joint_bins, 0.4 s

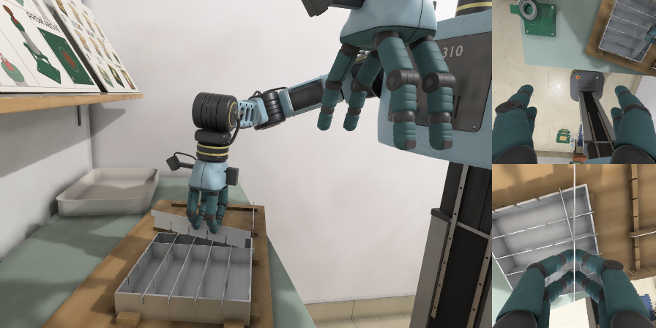R joints 64 31 -74 94 -116 93 -1, 491 -110 101, 5 -3 -100, -50 -87 0, 0, tips 19 -5 130, 19 6 130, -19 6 130, -19 -5 130. L joints 107 54 -81 124 -69 103 -17, 359 169 329, 0 0 -100, 0 -100 0, 112, tips 19 66 131, 19 -66 131, -19 -66 131, -19 66 131. Torso joints 730. Base. Camera 567 438 354, -26 -94 -22, -97 25 5

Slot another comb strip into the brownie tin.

131 116 122 119 126 125 109 0 128 128 128 128 128 128 128 128 128 128 128 128 128 128 128 128 128 128 128 255 128 128 128 128 128 128 128 128 128 128 128 128 128 128 128 128
